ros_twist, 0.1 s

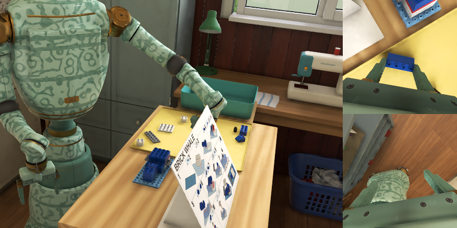R 358 -203 713, 0 0 -100, 0 -100 0, 110. L 507 371 827, -1 -32 -95, -100 6 -1, 62. Base. Camera 1485 -445 1579, -74 52 -43, 55 84 7

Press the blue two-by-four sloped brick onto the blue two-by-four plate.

right_twist: {linear: {x: 0.000, y: 0.000, z: 0.000}, angular: {x: 0.00, y: 0.00, z: 0.00}}
right_gripper: {position: 0.110}
left_twist: {linear: {x: 0.002, y: 0.000, z: 0.032}, angular: {x: 0.00, y: 0.00, z: 0.00}}
left_gripper: {position: 0.053}
cmd_vel: {linear: {x: 0.000, y: 0.000}, angular: {z: 0.00}}
